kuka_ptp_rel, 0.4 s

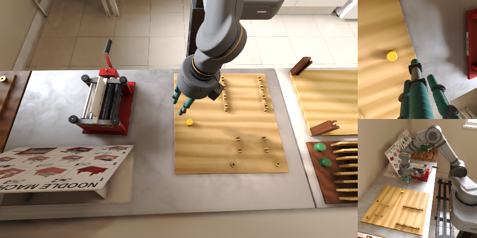R joints 62 -61 36 105 -31 48 -25, 499 -208 107, -2 -21 -98, 43 -88 18, 38. Torso joints 767. Base. Camera 763 -239 632, -37 3 -93, 4 100 2

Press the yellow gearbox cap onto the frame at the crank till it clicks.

PTP_REL {A1 0.55, A2 2.05, A3 5.83, A4 -8.29, A5 14.45, A6 1.69, A7 -14.37}
GRIP(37.3)
